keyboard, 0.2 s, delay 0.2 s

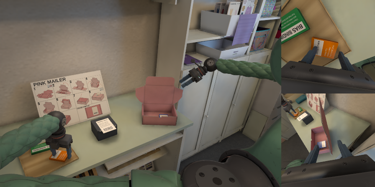R 294 553 1150, -77 64 -3, -1 3 100, 60. L -357 751 703, -2 100 1, 98 2 -17, 70. Base. Camera 782, 2 49 87, 100 -4 0

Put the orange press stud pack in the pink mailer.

L> x5
